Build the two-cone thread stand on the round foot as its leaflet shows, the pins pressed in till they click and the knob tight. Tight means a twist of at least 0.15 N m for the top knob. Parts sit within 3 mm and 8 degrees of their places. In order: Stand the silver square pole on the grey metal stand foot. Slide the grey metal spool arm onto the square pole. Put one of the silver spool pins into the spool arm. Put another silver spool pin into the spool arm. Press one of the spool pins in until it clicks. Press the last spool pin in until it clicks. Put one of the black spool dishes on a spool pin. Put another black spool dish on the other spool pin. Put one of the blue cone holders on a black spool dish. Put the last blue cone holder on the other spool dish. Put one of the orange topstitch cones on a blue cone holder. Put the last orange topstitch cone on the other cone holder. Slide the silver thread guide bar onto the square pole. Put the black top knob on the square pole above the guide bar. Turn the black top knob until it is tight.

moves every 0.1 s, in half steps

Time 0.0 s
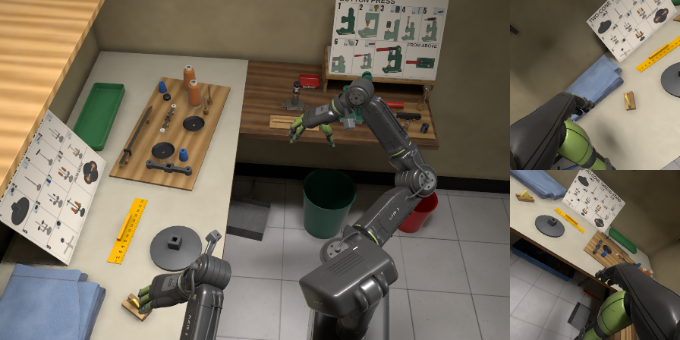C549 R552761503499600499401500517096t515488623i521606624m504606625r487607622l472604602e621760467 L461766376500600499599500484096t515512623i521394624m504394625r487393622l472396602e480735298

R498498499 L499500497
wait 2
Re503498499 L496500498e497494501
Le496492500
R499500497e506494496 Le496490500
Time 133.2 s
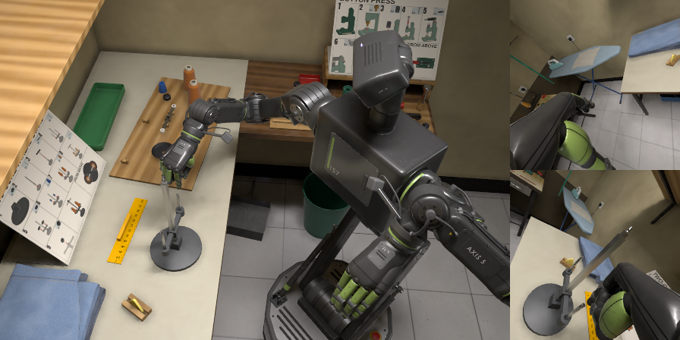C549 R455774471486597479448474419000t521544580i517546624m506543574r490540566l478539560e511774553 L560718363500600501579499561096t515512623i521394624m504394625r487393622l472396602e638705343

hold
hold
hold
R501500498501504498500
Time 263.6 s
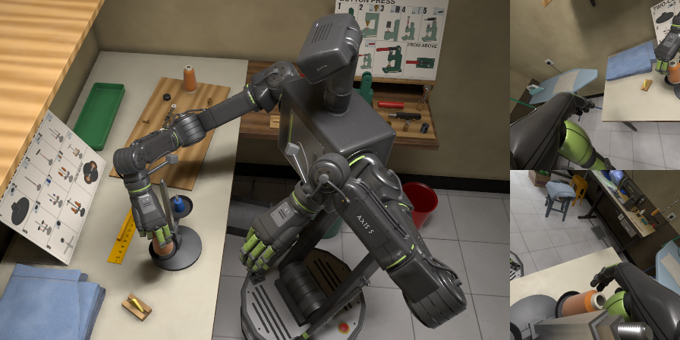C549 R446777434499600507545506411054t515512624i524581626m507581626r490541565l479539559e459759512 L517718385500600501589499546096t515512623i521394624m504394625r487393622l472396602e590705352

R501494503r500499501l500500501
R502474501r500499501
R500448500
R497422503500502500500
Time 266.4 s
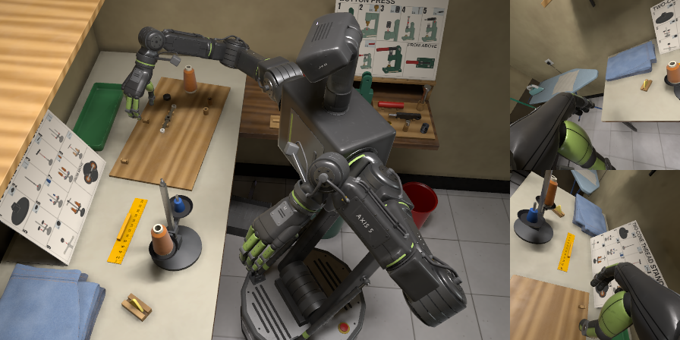C549 R420765541501600502449502414057t515511624i524583626m507583626r490540566l478539560e491747592 L517718385500600501589499546096t515512623i521394624m504394625r487393622l472396602e590705352

R526520593502518501500
R530524604503522499500
R533526607501522498500
R531524606501522498500
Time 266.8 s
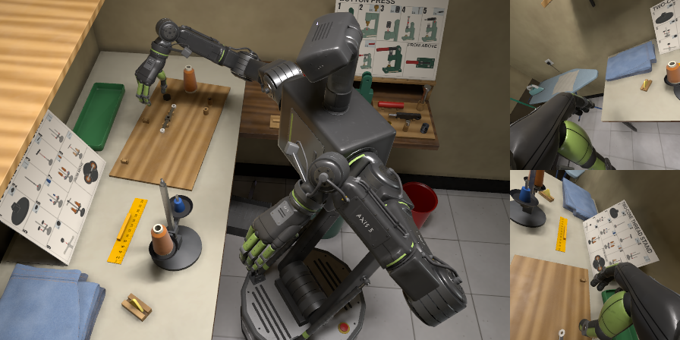C549 R426770566501600501436501424057t515511624i524583626m507583626r490540566l478539560e501759591 L517718385500600501589499546096t515512623i521394624m504394625r487393622l472396602e590705352

R529524605501522498500
R528524603501520498500
R530526604501520498500
R527526605502522501500
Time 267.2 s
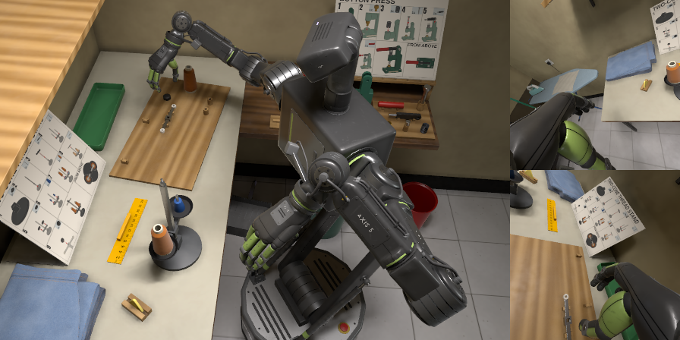C549 R431776589501600501424501435057t515511624i524583626m507583626r490540566l478539560e509764591 L517718386500600501589499546096t515512623i521394624m504394625r487393622l472396602e590705352

R528526603502522501500
R529526601501522498500
R529524601501520498500
R528524603500520500500
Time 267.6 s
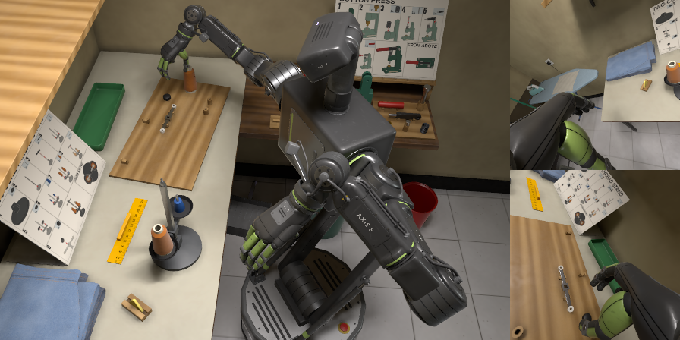C549 R437781612501600500415501448057t515511624i524583626m507583626r490540566l478539560e513764592 L517718386500600501589499546096t515512623i521394624m504394625r487393622l472396602e590705352

R526524602500522500500
R526522597502520501500
R526522593502518501500
R520518577501516498500
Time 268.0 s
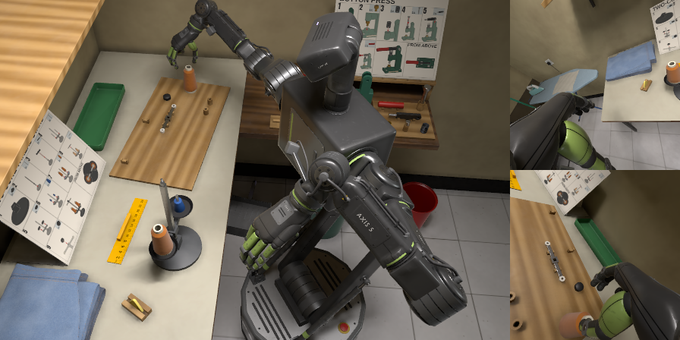C549 R441786634500600500408500461057t515511624i524583626m507583626r490540566l478539560e512760595 L517718386500600500589500546096t515512623i521394624m504394625r487393622l472396602e590705352

R515514553501512498500
R510508531502508501500
R504504511
R500500500
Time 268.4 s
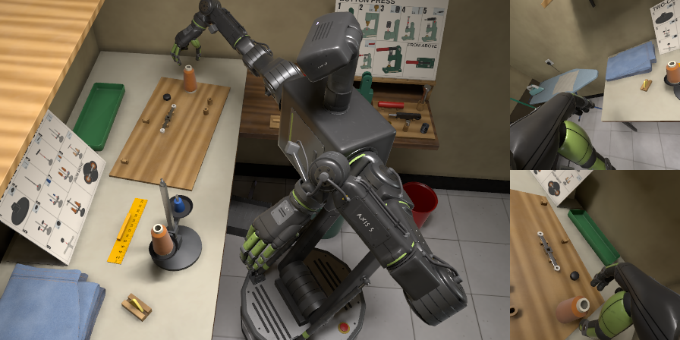C549 R443788640500600500406500466057t515511624i524583626m507583626r490540566l478539560e511757596 L517718386500600500589500546096t515512623i521394624m504394625r487393622l472396602e590705352

R499498497501500498500
hold
hold
hold
hold
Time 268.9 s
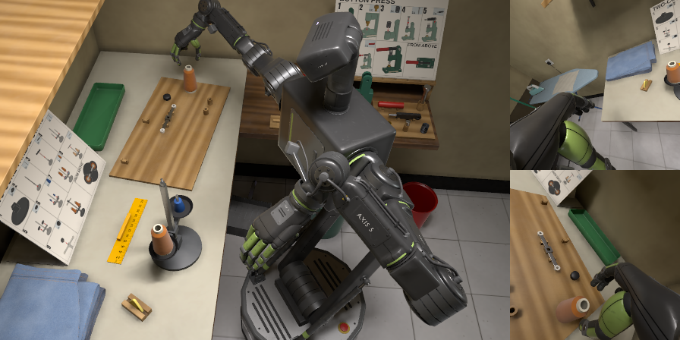C549 R443788640500600500406500466057t515511624i524583626m507583626r490540566l478539560e511756596 L517718386500600500589499546096t515512623i521394624m504394625r487393622l472396602e590705352

R502498495
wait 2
R499496497
hold
R501500498
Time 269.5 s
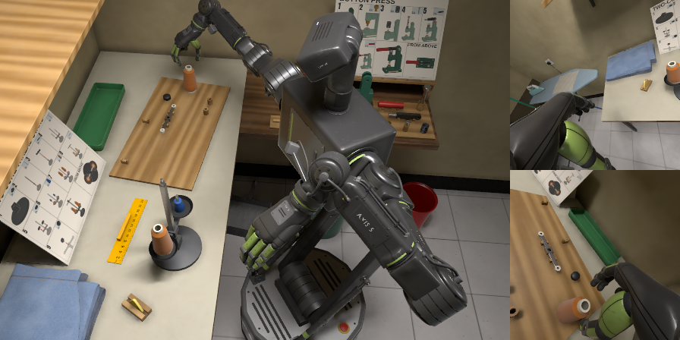C549 R443788639501600500406501466057t515511624i524583626m507583626r490540566l478539560e511757596 L517718386500600500589499546096t515512623i521394624m504394625r487393622l472396602e590705352

R501514498
R500532500
R502542501
R502544501
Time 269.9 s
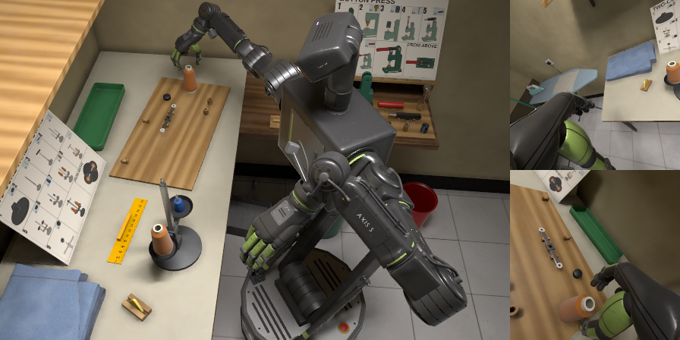C549 R442793640500600500406500466057t515511624i524583626m507583626r490540566l478539560e511758595 L517718386500600500589500546096t515512623i521394624m504394625r487393622l472396602e590705352

R501540498
R501530498
R501516498
hold
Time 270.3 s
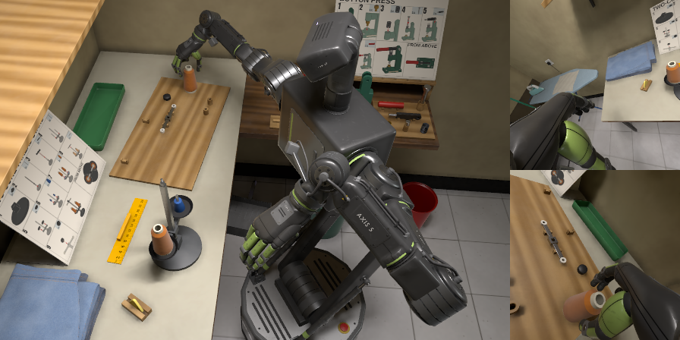C549 R443801640500600500406500466057t515511624i524583626m507583626r490540566l478539560e511760594 L517718386500600500589500546096t515512623i521394624m504394625r487393622l472396602e590705352

hold
Rt500505500i500496500m500495500
Rt500506500
Ri500496500m500494500
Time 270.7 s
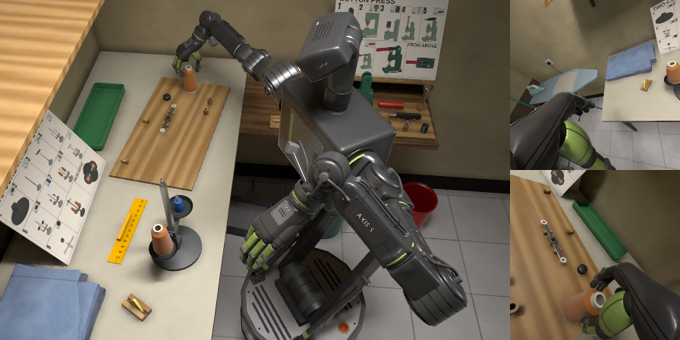C549 R442802640500600500406500466049t515515624i524580626m507579626r490540566l478539560e511760594 L517718386500600500589499546096t515512623i521394624m504394625r487393622l472396602e590705352

Rt500504500i500495500m500494500
Rt500504500i500495500m500494500
Rt500504500i500494499m500494499
Rt500504500i500494499m500494499
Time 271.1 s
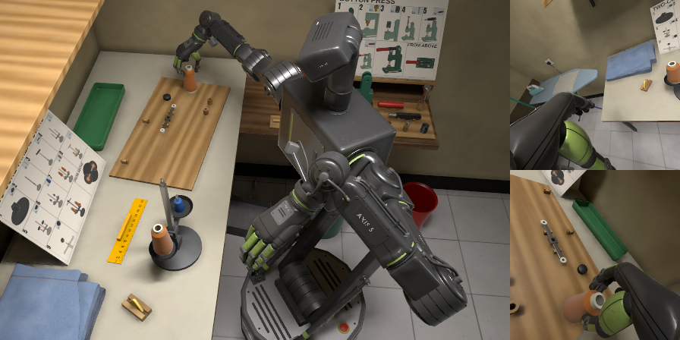C549 R442802640500600500406500466040t515518624i524574625m507573626r490540566l478539560e511760594 L517718386500600500589499546096t515512623i521394624m504394625r487393622l472396602e590705352

Rt500499500i500495500m500499500
hold
Rt500506499i499500500m500497499
Rt501513498i500498499m500494498r500500497l501500498
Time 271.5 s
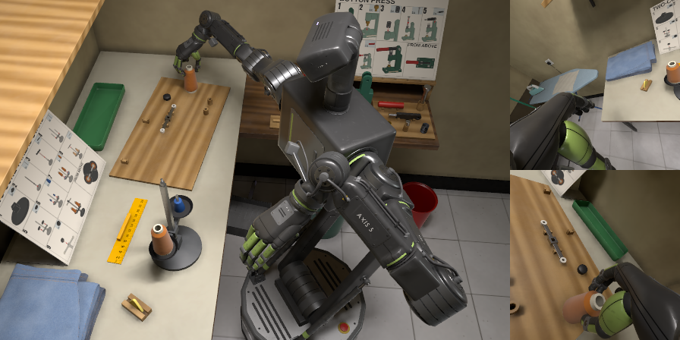C549 R442802640500600500406500466038t515518624i523571625m507572626r490540566l478539559e511760594 L517718386500600500589499546096t515512623i521394624m504394625r487393622l472396602e590705352

Ri500498499
Ri500497499r500500497l501500497
Ri499496499m499493498r500500497
Rr500500497l501500498
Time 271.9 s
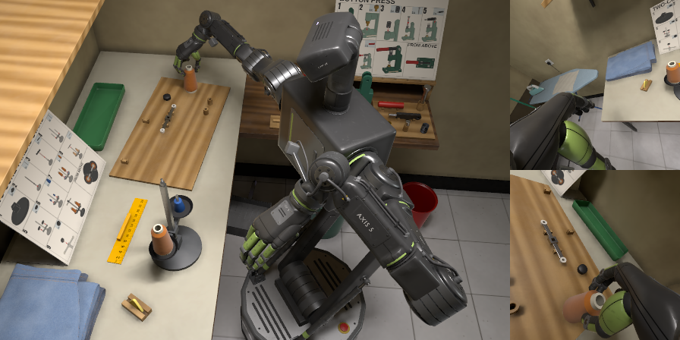C549 R443802640500600500406500466037t515519624i523571625m506572625r490540562l479539556e511760594 L517718386500600500589499546096t515512623i521394624m504394625r487393622l472396602e590705352

Rr500500497l500500498
hold
R501494498r500500497l500500498
R501474498
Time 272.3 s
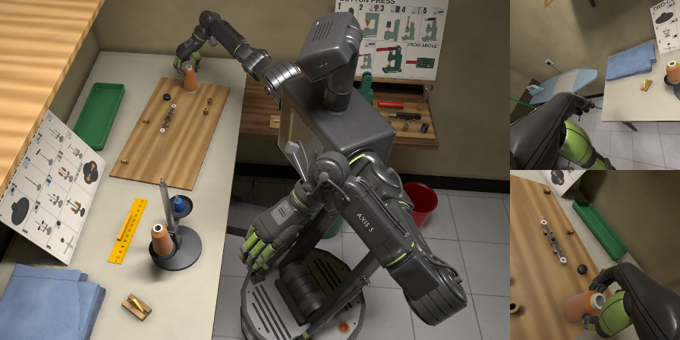C549 R443801640501600500406501466037t515519624i523571625m506572625r491540559l479540554e511760594 L517718386500600500589499546096t515512623i521394624m504394625r487393622l472396602e590705352

R501448498r500501498l500501498
R498420490501500503500
R495402482
R494394471t500513498i500495499r499501499l500501499
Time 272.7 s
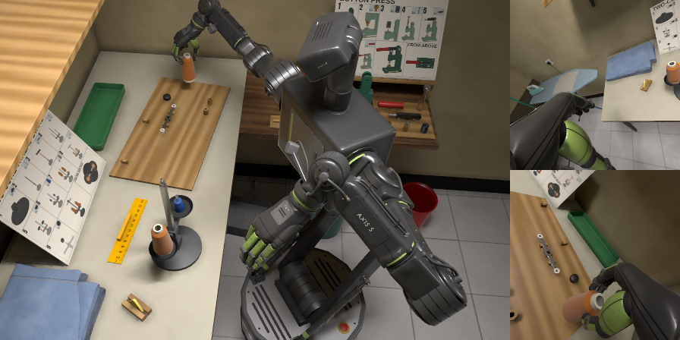C549 R442783637499600501406500466037t515519624i523571625m506572625r491541557l479541552e512758596 L517718386500600500589500546096t515512623i521394624m504394625r487393622l472396602e590705352

R489396457500498500500t500514498i500494499m500492498
R484404442t500515497r500501499l500501499e496482509
R481412430500496500500r500502499
R477422419
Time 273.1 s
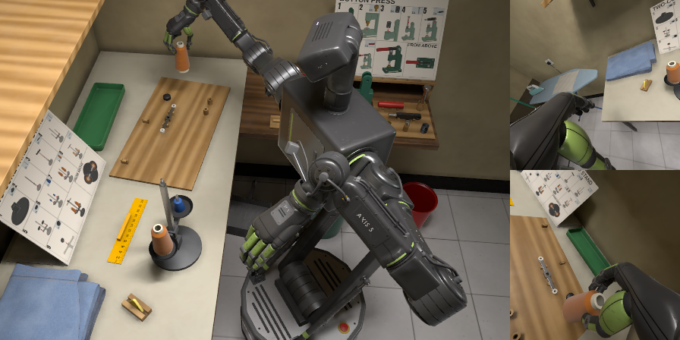C549 R439764624499600501407500464036t515520624i524571625m506572626r490542556l478542551e511755597 L517718386500600500589499546096t515512623i521394624m504394625r487393622l472396602e590705352

R474430411500496500500i499494499m500491497
R476436408500496500500
R476440408500496500500
R475440405500494500500
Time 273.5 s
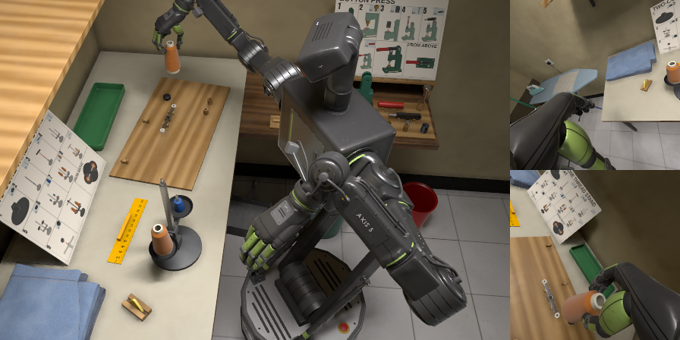C549 R434750604500600502408501461036t515520624i524571625m506572626r490543556l478542551e507753597 L517718386500600500589499546096t515512623i521394624m504394625r487393622l472396602e590705352

R477442406
R481446401500496500500
R485452399500494500500e480466504
R488456396500494500500e482464505
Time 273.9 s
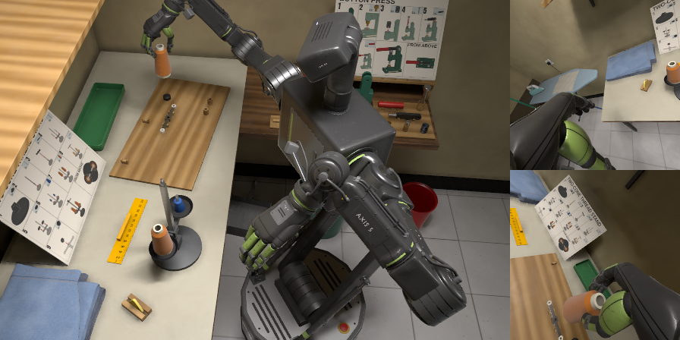C549 R430740583500600503410502457036t515520624i524571625m506572626r490543556l478542551e502746597 L517718386500600500589499546096t515512623i521394624m504394625r487393622l472396602e590705352

R492460391500496500500e481466502
R499468390499496502500e480468500
R501474391499496502500e480466500
R507482389500494500500e478460499
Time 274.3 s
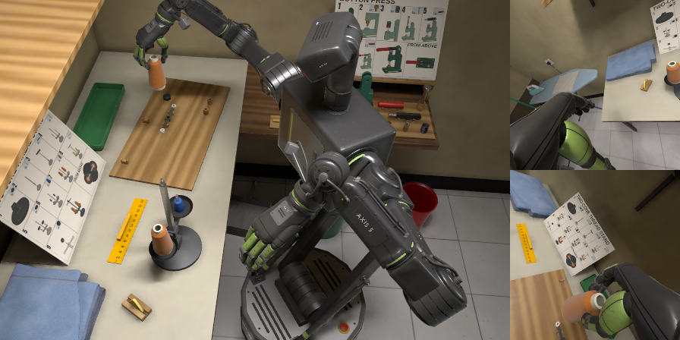C549 R430735562500600504411502455036t515520624i524571625m506572626r490543556l478542551e497738597 L517718386500600500589499546096t515512623i521394624m504394625r487393622l472396602e590705352

R508488390e480456500
R514494388499496502500
R519500390499494502500
R524506390
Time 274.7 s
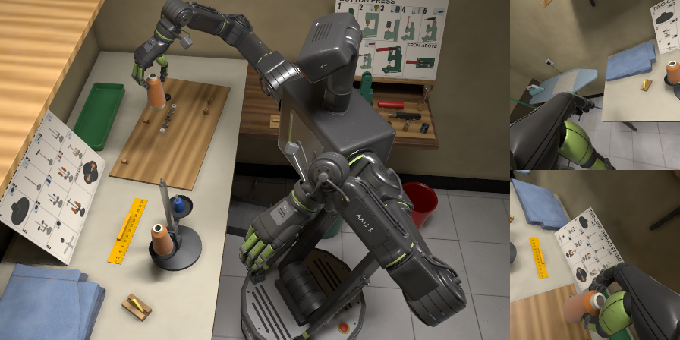C549 R434734534500600505413502451036t515520624i524571625m506572626r490543556l478542551e492728597 L517718385500600500589499546096t515512623i521394624m504394625r487393622l472396602e590705352

R525512393500496500500
R526516393500496500500
R527516392498496499500
R527516392497496501500
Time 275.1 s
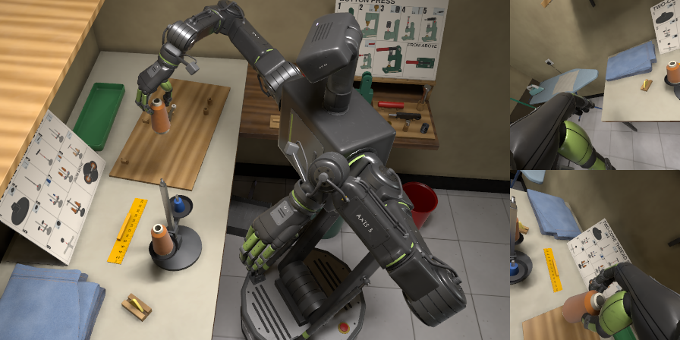C549 R439738514501600506414504449036t515520624i524571625m506572626r490543556l478542551e486713592 L517718385500600500589499546096t515512623i521394624m504394625r487393622l472396602e590705352

R527516392499496502500e455420449
R527516392499494502500e450424436
R529518392e450426422
R529516392500496500500e451428410
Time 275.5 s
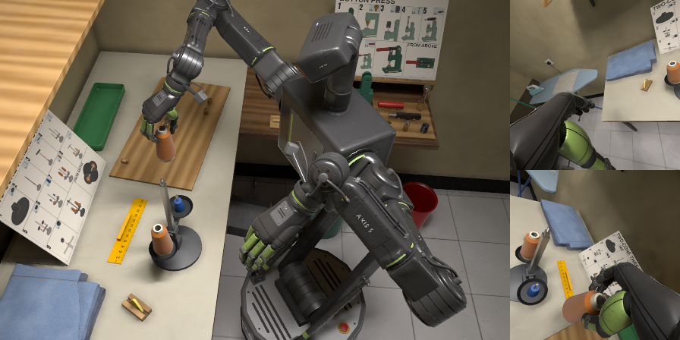C549 R446744488500600506416504447036t515520624i524571625m506572626r490543556l478542551e475696578 L517718385500600500589499546096t515512623i521394624m504394625r487393622l472396602e590705352

R528516394500496500500
R526522400498496499500
R524526414497496501500
R516532446
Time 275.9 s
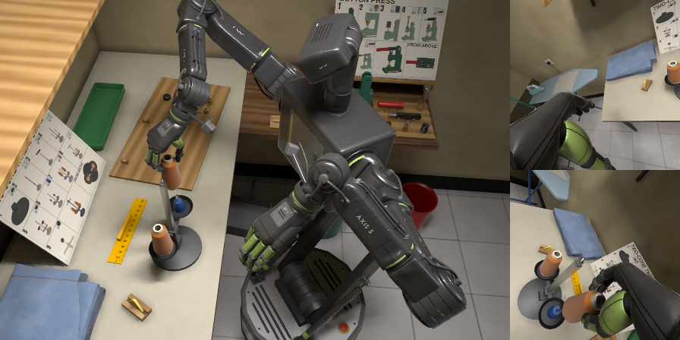C549 R452750468500600507417504444036t515520624i524571625m506572626r490543556l478542551e467684556 L517718385500600501589499546096t515512623i521394624m504394625r487393622l472396602e590705352

R507536479
R503524499
Rt502514498
hold
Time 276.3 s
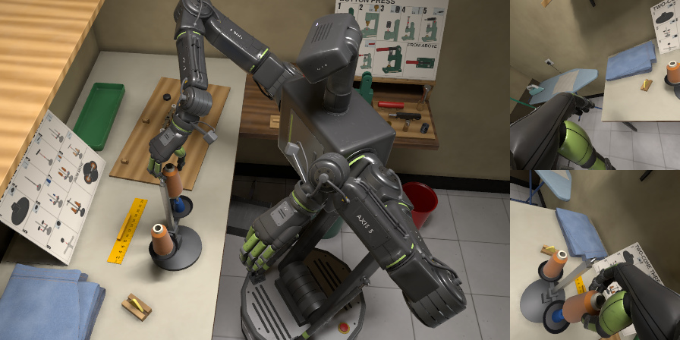C549 R452754466500600506417504444036t515520624i524571625m506572625r490543556l478542551e465684552 L517718385500600501589499546096t515512623i521394624m504394625r487393622l472396602e590705352

hold
R502498501500498500500
hold
R504502502e495508498
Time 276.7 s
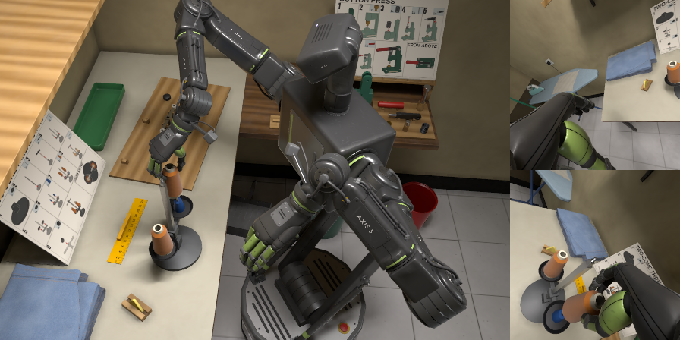C549 R452754466500600506418504444036t516520625i524571625m506571625r490543556l478542551e465684552 L517718385500600501589499546096t515512623i521394624m504394625r487393622l472396602e590705352

R509514500503500499500
R511526500503500497500
R508538501
R505544504
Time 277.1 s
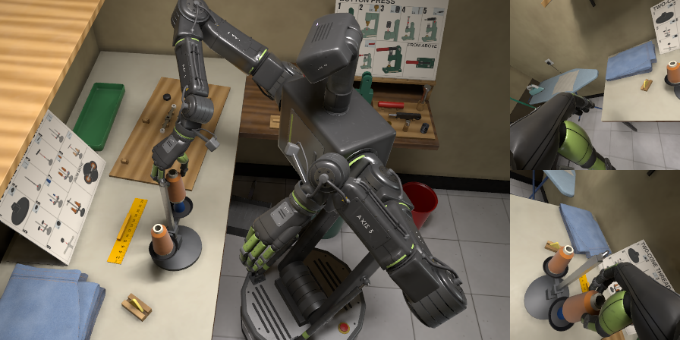C549 R454760466502600508418506444036t516520625i524571625m506571625r490543556l478542551e463686549 L517718385500600501589499546096t515512623i521394624m504394625r487393622l472396602e590705352

R502548505
R502546505
R502544505t500514497m500492498
R502536505
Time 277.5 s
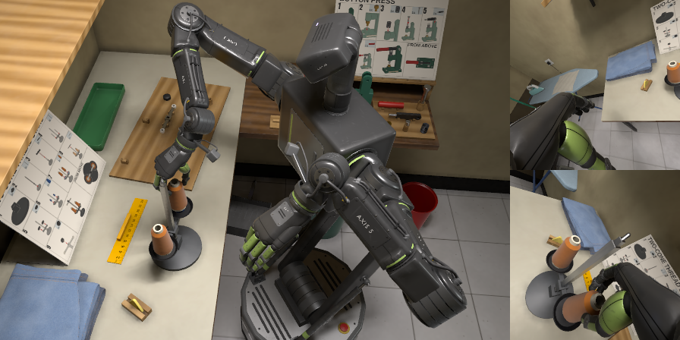C549 R454771467502600508418506444036t515520625i524571625m506572625r490543556l478542551e460690547 L517718385500600501589499546096t515512623i521394624m504394625r487393622l472396602e590705352

R502526505
R502516505498500499500e494516504
R503510508496500500500e497518512
R502506510494500499500e500514520
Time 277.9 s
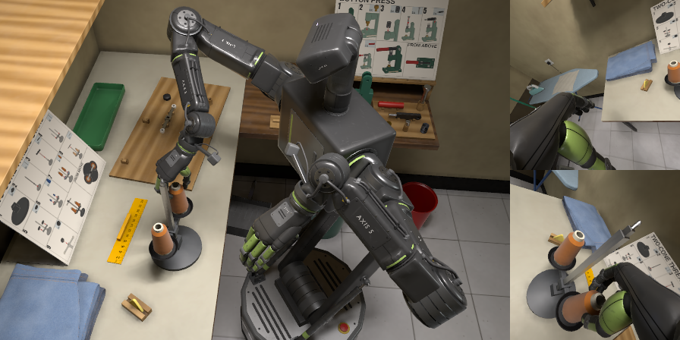C549 R454776468502600506418505443036t515520624i524571625m507572626r490543556l478542551e459694548 L517718385500600501589499546096t515512623i521394624m504394625r487393622l472396602e590705352

R501504512494502499500e503506517
R502504510496500500500t500508499i500496500m500495499e504500511
R502502505t500501500i500499500m500499500e502498505
Rt500498500i500502500m500502500
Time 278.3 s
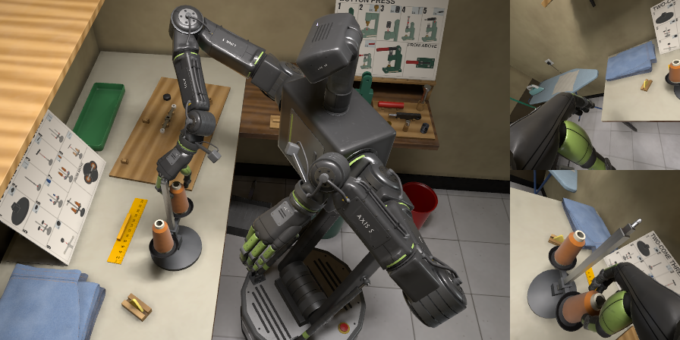C549 R454776469502600503418504443038t515518625i524571625m507572626r490543556l478542551e459695550 L517718385500600501589499546096t515512623i521394624m504394625r487393622l472396602e590705352

Rt500497500i500504500m500504500
Rt500492500i500510500m500510500r500499502l500499501
Rr500498504l501498503
Rt500496500m500505500r500499503l501497504
